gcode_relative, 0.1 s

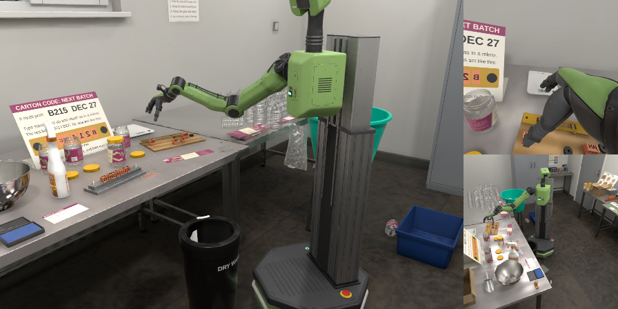R 626 -544 164, 43 -5 -90, 20 -97 15, 96, tips 16 -12 123, 24 106 124, 6 106 125, -10 40 65. Base. Camera 771 1370 614, -26 -91 -33, -96 28 -1

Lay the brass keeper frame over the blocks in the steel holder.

G91 G1 X-1.3 Y-3.1 Z-2.4 A-0.1 B0.9 C0.2 S87.4
M100 (thumb) -0.5 8.1 0.5
M100 (index) 0.0 -8.0 0.5
M100 (middle) 0.0 -6.0 0.0
